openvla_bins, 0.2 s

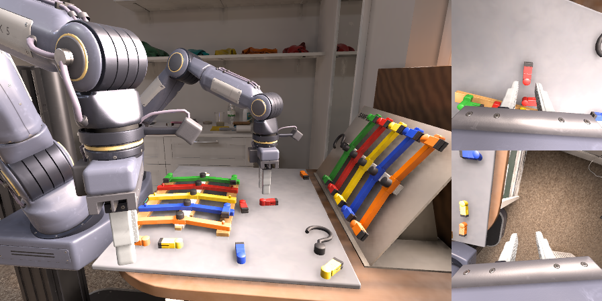R -125 119 342, 2 96 27, 23 26 -94, 34. L 108 101 745, 2 96 27, 8 27 -96, 31. Base. Camera 1190, -2 -96 -27

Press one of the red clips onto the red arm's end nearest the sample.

128 128 128 128 128 128 78 128 137 130 128 128 128 72 128 128 128
